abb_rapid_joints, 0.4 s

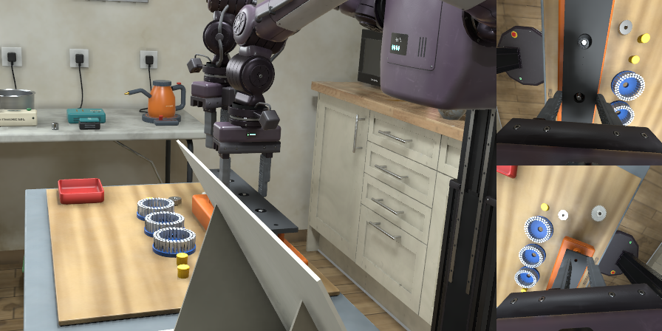R joints 111 37 -116 108 -72 11 43, 461 -159 161, 0 0 -100, -90 -44 0, 27. L joints 105 11 -119 94 -63 12 82, 463 20 111, 0 0 -100, 100 -1 0, 60. Torso joints 787. Base. Camera 828 1040 435, -33 -91 -25, -94 33 5
T_ROB_R: MoveAbsJ [110.6,37.3,-116.4,107.6,-72.0,11.3,42.5], vmax, fine, tool0;
T_ROB_R: g_MoveTo 26.8;
T_ROB_L: MoveAbsJ [105.0,11.1,-118.6,94.4,-63.3,12.3,82.1], vmax, fine, tool0;
T_ROB_L: g_MoveTo 59.6;
Set_torso [787.2];
Set_base [0.0,0.0,0.0];

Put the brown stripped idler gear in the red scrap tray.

T_ROB_R: MoveAbsJ [110.6,37.3,-116.4,107.6,-72.1,11.4,42.5], vmax, fine, tool0;
T_ROB_L: MoveAbsJ [104.3,12.9,-113.2,94.7,-69.1,11.9,109.5], vmax, fine, tool0;
T_ROB_L: g_MoveTo 49.1;
Set_base [-0.1,0.0,0.0];
